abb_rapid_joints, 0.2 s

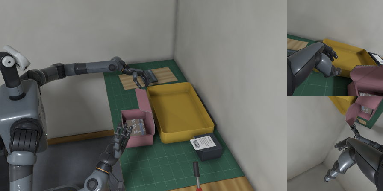R joints -20 32 24 123 -30 47 -76, 435 -340 1146, 37 23 90, 52 75 -41, 96, tips 17 -13 122, 29 106 123, 6 107 125, -18 107 121. L joints 35 61 -27 91 82 -39 51, 713 255 924, 17 -77 -61, -98 -22 1, 35, tips 17 -21 123, 26 -73 125, 6 -72 124, -15 -73 121. Torso joints 553. Base. Camera 266 -1124 1912, 25 77 -59, 95 -31 0
T_ROB_R: MoveAbsJ [-19.7,31.6,23.7,122.8,-30.5,47.4,-76.2], vmax, fine, tool0;
T_ROB_R: g_MoveTo 96.0;
T_ROB_R: Set_thumb [16.9,-12.8,121.9];
T_ROB_R: Set_index [29.1,106.0,123.5];
T_ROB_R: Set_middle [5.6,107.0,124.6];
T_ROB_R: Set_ring [-18.0,106.8,121.1];
T_ROB_L: MoveAbsJ [35.5,61.3,-27.4,91.2,82.4,-39.2,50.5], vmax, fine, tool0;
T_ROB_L: g_MoveTo 34.7;
T_ROB_L: Set_thumb [17.0,-21.2,123.4];
T_ROB_L: Set_index [25.9,-72.5,124.6];
T_ROB_L: Set_middle [5.6,-72.2,124.2];
T_ROB_L: Set_ring [-14.9,-72.9,121.2];
Set_torso [553.4];
Set_base [0.0,0.0,0.0];

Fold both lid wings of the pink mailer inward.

T_ROB_R: MoveAbsJ [-16.0,33.8,18.3,123.3,-25.7,34.8,-56.8], vmax, fine, tool0;
T_ROB_R: Set_thumb [16.8,-12.7,121.9];
T_ROB_R: Set_index [29.1,105.9,123.5];
T_ROB_L: MoveAbsJ [35.5,61.3,-27.4,91.2,82.5,-39.3,50.5], vmax, fine, tool0;
T_ROB_L: g_MoveTo 34.5;
T_ROB_L: Set_thumb [17.3,-20.9,123.4];
T_ROB_L: Set_index [25.9,-71.8,124.6];
T_ROB_L: Set_middle [5.6,-72.1,124.3];
T_ROB_L: Set_ring [-15.0,-72.8,121.2];
Set_torso [552.2];
